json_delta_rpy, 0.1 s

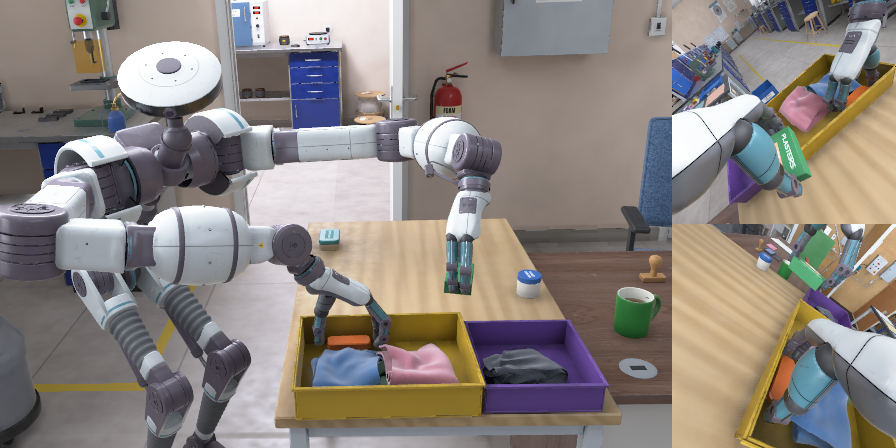R 752 -39 38, -1 1 -100, 76 65 0, 100, tips 21 -3 153, 30 118 155, 6 119 155. L 893 155 151, 0 0 -100, -47 88 0, 90, tips 21 0 154, 30 -110 155, 6 -111 155. Base. Camera 1523 -931 757, -62 69 -37, 75 66 -3

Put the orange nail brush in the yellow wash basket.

{"right": {"grip": 0.85}, "left": {"grip": 0.63}}
